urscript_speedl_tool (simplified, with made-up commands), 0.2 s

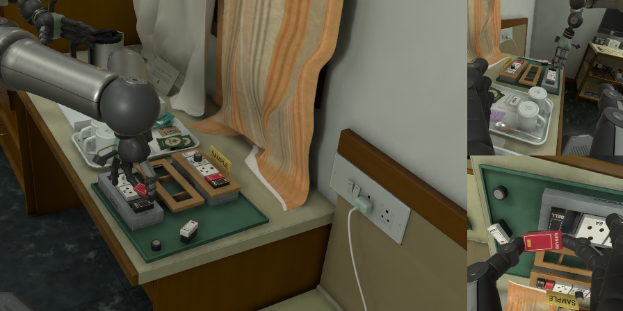R -153 810 1173, 21 98 2, -71 14 69, 40, tips 0 -32 144, 23 77 145, 0 25 146, -23 81 144. L -424 642 1644, 64 7 -76, -75 -10 -65, 126, tips 0 76 145, 23 -74 147, 0 -74 147, -23 -74 147. Camera 927, 4 52 86, 100 -8 0

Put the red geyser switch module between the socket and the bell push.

right: speedl(in_tool([0.003, 0.007, 0.002, 0.03, 0.01, -0.17]), a=5)
right: rq_move(204)
right: set_thumb([0.000, 0.000, 0.000])
right: set_index([0.000, 0.000, 0.000])
right: set_middle([0.000, 0.000, 0.000])
right: set_ring([0.000, 0.000, 0.000])
left: speedl(in_tool([0.000, 0.000, 0.000, 0.00, 0.00, 0.00]), a=5)
left: rq_move(0)
left: set_thumb([0.000, 0.000, 0.000])
left: set_index([0.000, 0.000, 0.000])
left: set_middle([0.000, 0.000, 0.000])
left: set_ring([0.000, 0.000, 0.000])
